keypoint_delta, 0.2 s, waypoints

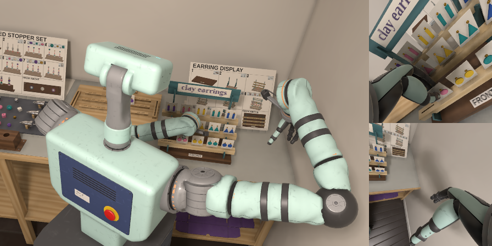R 368 667 731, -23 96 -13, 83 26 50, 81, tips 13 -10 103, 18 89 104, 3 90 105. L 107 984 1061, -3 99 10, 9 10 -99, 13, tips 12 -26 104, 18 -52 105, 4 -52 105. Base. Camera 1089, 7 65 76, 99 -11 0

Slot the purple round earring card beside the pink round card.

R500500500499500500500500500 L498485499501501494505501503t500500500i500501500m500500500 B500500500
